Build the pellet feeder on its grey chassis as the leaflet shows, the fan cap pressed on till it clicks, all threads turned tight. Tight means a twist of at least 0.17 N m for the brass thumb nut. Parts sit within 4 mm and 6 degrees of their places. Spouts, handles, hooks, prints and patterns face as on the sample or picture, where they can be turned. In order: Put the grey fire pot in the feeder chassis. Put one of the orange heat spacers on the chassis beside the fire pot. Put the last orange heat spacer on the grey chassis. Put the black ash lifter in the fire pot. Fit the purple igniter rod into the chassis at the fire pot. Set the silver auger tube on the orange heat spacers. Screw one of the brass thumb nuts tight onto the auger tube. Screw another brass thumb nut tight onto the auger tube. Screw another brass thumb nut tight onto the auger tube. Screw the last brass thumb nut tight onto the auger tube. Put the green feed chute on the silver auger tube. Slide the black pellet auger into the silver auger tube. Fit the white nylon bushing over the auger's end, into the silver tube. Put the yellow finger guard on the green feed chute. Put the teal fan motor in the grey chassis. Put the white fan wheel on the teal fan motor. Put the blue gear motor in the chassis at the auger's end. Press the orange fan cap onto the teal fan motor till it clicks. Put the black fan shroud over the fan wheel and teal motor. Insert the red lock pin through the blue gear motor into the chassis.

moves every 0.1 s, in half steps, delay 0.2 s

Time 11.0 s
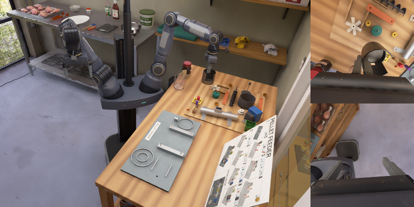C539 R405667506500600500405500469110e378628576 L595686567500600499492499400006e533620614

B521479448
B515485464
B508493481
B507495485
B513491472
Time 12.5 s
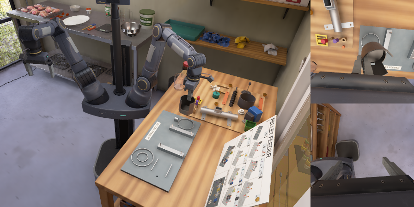C539 R357667507500600500400500506110e358628583 L556686494500600500456500410006e516620560

hold
hold
L501500502
L503514501
L506532499
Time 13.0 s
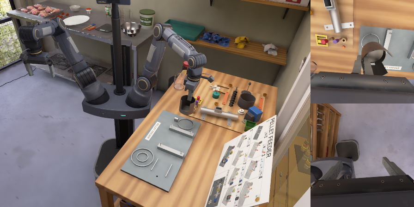C539 R357667507500600500400500506110e359628582 L556686493500600500456500410006e517620560

L510550497
L512560493
L510554494498498501500
L507538496
L504518500
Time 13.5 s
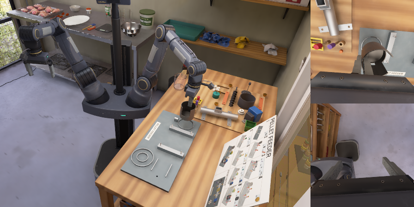C539 R357667507500600500400500506110e359628582 L559698492500600500456500410006e520621558

hold
hold
L499496503500500500500
L498498501
L497504499
L496510497502502499500
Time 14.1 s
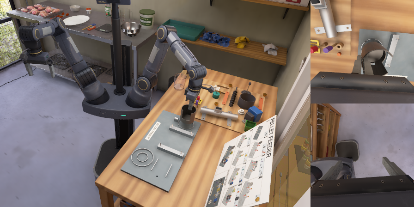C539 R357667507500600500400500506110e359628582 L559701492500600500457499410006e522621557

L496514497
L497518499
L499520503
L499520503
L499518503
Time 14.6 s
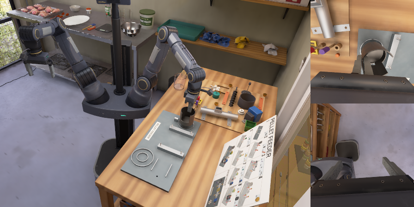C539 R357667506500600500400500506110e359628582 L559705491500600501456501410006e524622556

L498518501
L499518503
L500514500
L501508502
hold
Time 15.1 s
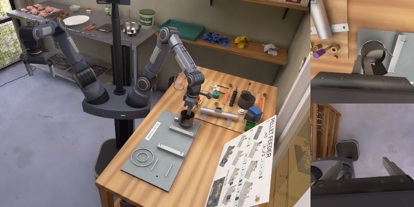C539 R357667506500600500400500506110e359628582 L559711491500600501456501410006e525622555

L499500503
hold
L499502503500500500514
hold
hold
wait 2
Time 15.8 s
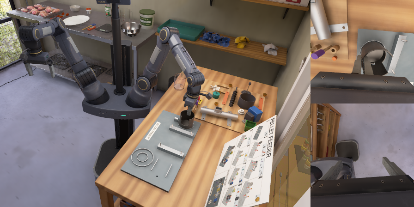C539 R357667507500600500400500506110e359628582 L559711491500600500456500410006e526622555

hold
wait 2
L500474500
L501450502
L502432503500502500500
L511430512502508499517
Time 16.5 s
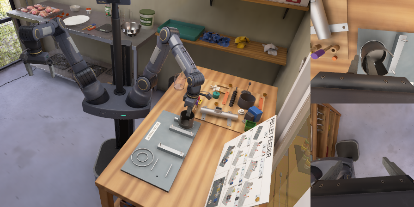C539 R357667506500600500400500506110e359628582 L559710491500600500456500410020e525622555

L542450534502528499500
L576480558503548501500
L596496572504560500500
L594500573504562500500
L594502573504564500500
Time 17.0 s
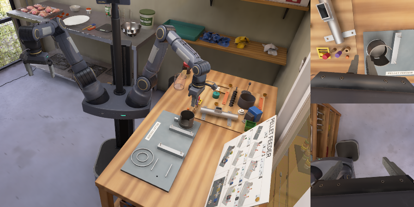C539 R357668507500600500400500506110e359628582 L567697497500600501440501420023e521621557

L594508573504564500500
L596514572504562500500
L594522573504562500500
L593528572504562500500
L589530569505560502500
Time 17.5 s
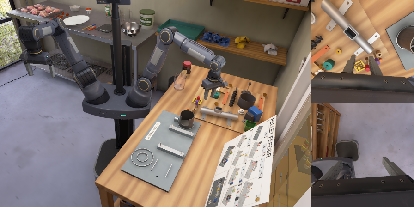C539 R357667507500600500400500506110e359628582 L591698516501600504407503462037e526623555

L593532572505562502500e563532497
L589532569505560502500
L583540566505556502500
L573550556505550502500
L548554537503534501500
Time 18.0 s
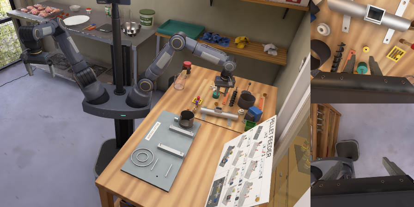C539 R357667507500600500400500506110e359628582 L615706534503600508401501515037e541630553

L520548516500516500500
L502530503
hold
hold
hold
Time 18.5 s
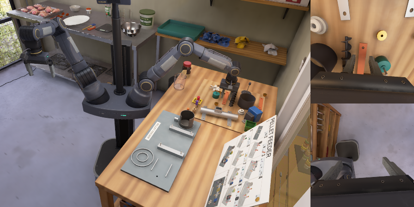C539 R357667507500600500400500506110e359628582 L625718542503600509408499540037e551637554

L500498500
hold
L498504501
L498514501500502500500
L499522503
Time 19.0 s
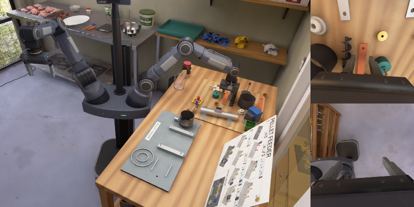C539 R357667507500600500400500506110e359628582 L626718542504600509408500539037e551637554

L499524503
L499518503
hold
hold
L498498501
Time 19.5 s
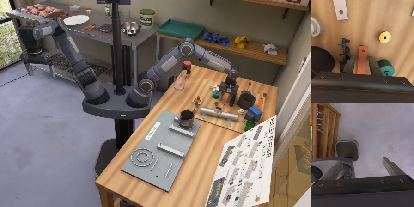C539 R357667507500600500400500506110e359628582 L626724542503600509408500540037e552638554

hold
L498498501497500499464
hold
L498498501500500500500
hold
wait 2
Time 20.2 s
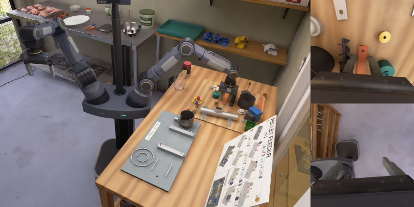C539 R357667507500600500400500506110e359628582 L625723542504600508408500540037e552638554

hold
hold
L498486501
L498464501
L493438495500496500500
L481418483499490498500
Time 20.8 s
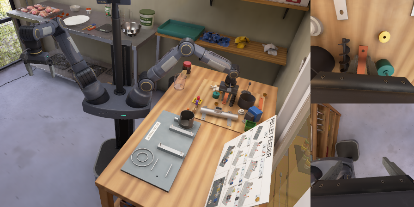C539 R357667507500600500400500506110e359628582 L626722542504600508408500540022e552638554

L464420461497478499500
L442436438497466499500
L426456422497458499500
L421468416496454497500
L421474416495452498500
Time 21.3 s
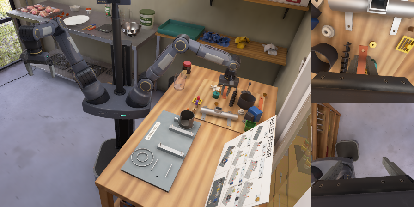C539 R357667507500600500400500506110e359628582 L617705532503600507403501523022e544632553

L421476416496452500500
L420478414496452500500
L422482418497452499500
L420486414496450500500
L420490414496450500500
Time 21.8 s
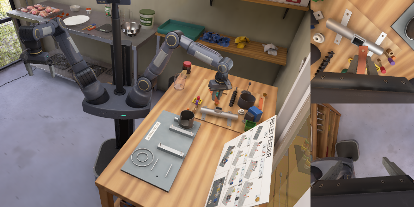C539 R357667507500600500400500506110e359628582 L597699510502600505402503481022e534626552

L419494413496450500500
L422498415497452499500
L420500414496450500500
L419498413496450500500
L419500413497450502500e523516471
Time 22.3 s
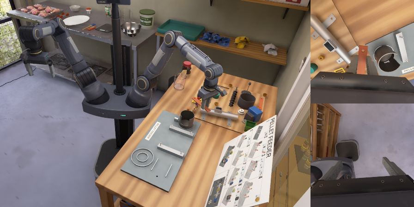C539 R357667507500600500400500506110e359628582 L577697488501600503419503442022e532625550

L419500413497450502500
L429520423497454502500
L440548438498464501500
L461566460498474501500
L480564481
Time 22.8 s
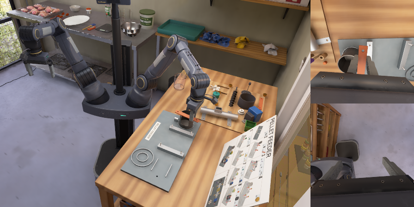C539 R357667506500600500400500506110e359628582 L557700466500600501449500414022e537629542

L496544497
L500520504
hold
hold
hold
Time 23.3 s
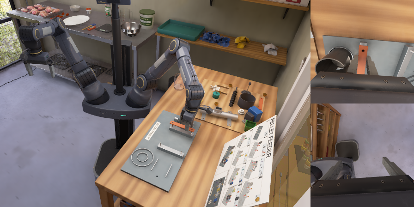C539 R357667507500600500400500506110e359628582 L554712462499600500457500410022e539632536

L500506500
L500516500
L500522500
L501522502
L499520503
L499518503
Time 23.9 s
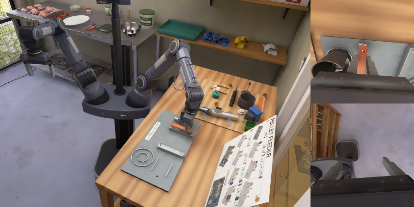C539 R357667506500600500400500506110e359628582 L554715462499600500456500410022e540633535

L499510503
hold
hold
L499500503500500500513
hold
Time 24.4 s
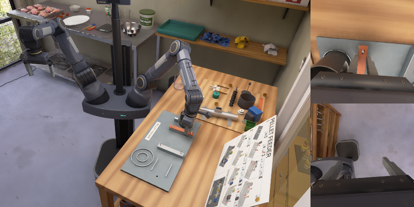C539 R357667506500600500400500506110e359628582 L554718462500600500456500410022e540633534

hold
hold
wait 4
L501476502
L501452502500500500465
L499430503
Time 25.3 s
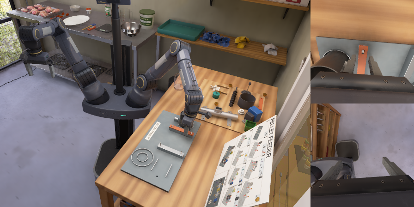C539 R357667506500600500400500506110e359628582 L553718462500600500456500410035e540633534

L499420503
L499426503
L499444503
L499470503
hold
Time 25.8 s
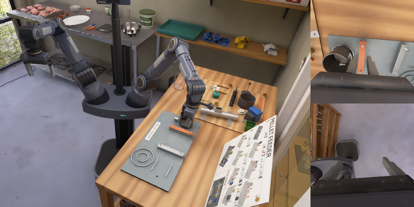C539 R357667506500600500400500506110e359628582 L554703462500600500456500410017e537631537

hold
hold
L499498503
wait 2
B497501499
B487505494
B473511488
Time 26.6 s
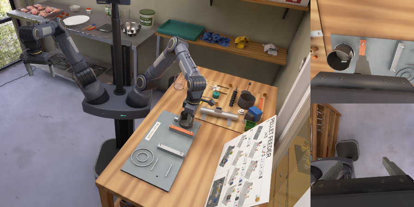C539 R357667506500600500400500506110e359628582 L554699462500600500456500410000e537630538

B459517483
B449521479
B444524477
B443525476
B448523478
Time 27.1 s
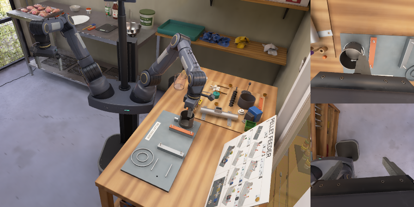C539 R362667529500600500401500512110e366629601 L556699474500600500452500412000e542630549

B456519481
B466514485
B480508492
B490503496
B488503495
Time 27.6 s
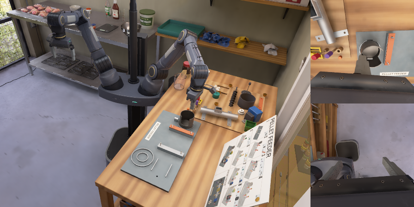C539 R372667557500600500402500518110e381628630 L561699489499600500446499416000e553630565

B475506489
B459511483
B449514479
B441516477
B441516476
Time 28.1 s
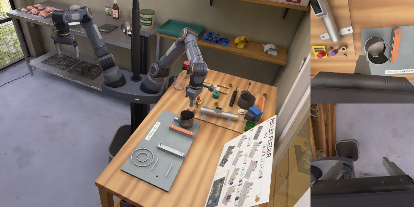C539 R374668572500600500402500522110e386629644 L561699497500600500443500418000e556630573

B443515477
B451513479
B461510484
L499500498 B476506490
B488503495
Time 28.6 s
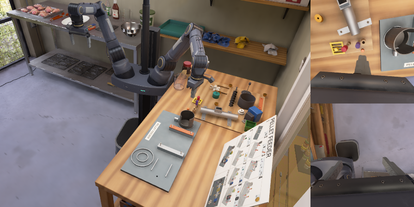C539 R385667606500600500405500530110e403628677 L565699517499600500436500423000e566630592

B490501495
B478503491
B462505485
B449507481
B441508477
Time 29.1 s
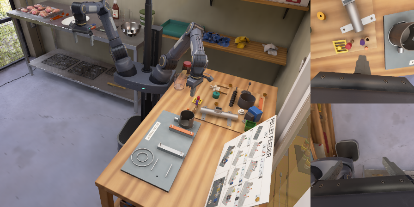C539 R387668616500600501405500533110e409628688 L565700521500600501434500425000e569630599

B439509476
B440509475
B446507478
B457505483
B469504488
